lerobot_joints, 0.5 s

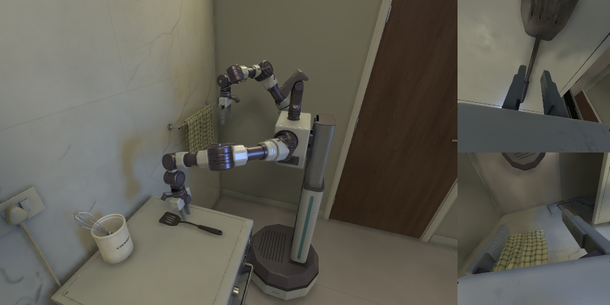R joints 148 0 -114 81 -80 61 163, 447 2 1237, 0 0 -100, 0 100 0, 104. L joints 110 55 -130 69 -81 21 -79, 470 515 909, -15 0 -99, 1 -100 0, 29. Torso joints 700. Camera 15 1168 1683, 30 -83 -48, -94 -33 -1
{"right_j1.pos": 147.9, "right_j2.pos": -0.5, "right_j3.pos": -113.9, "right_j4.pos": 80.6, "right_j5.pos": -80.3, "right_j6.pos": 60.5, "right_j7.pos": 163.4, "right_grip.pos": 100, "left_j1.pos": 110.5, "left_j2.pos": 54.6, "left_j3.pos": -130.1, "left_j4.pos": 69.0, "left_j5.pos": -81.3, "left_j6.pos": 20.8, "left_j7.pos": -79.3, "left_grip.pos": 28, "t1.pos": 700.1}

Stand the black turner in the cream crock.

{"right_j1.pos": 147.9, "right_j2.pos": -0.6, "right_j3.pos": -114.0, "right_j4.pos": 80.5, "right_j5.pos": -80.4, "right_j6.pos": 60.7, "right_j7.pos": 163.3, "right_grip.pos": 100, "left_j1.pos": 109.5, "left_j2.pos": 53.7, "left_j3.pos": -130.3, "left_j4.pos": 68.1, "left_j5.pos": -81.6, "left_j6.pos": 21.6, "left_j7.pos": -79.8, "left_grip.pos": 28, "t1.pos": 699.9}
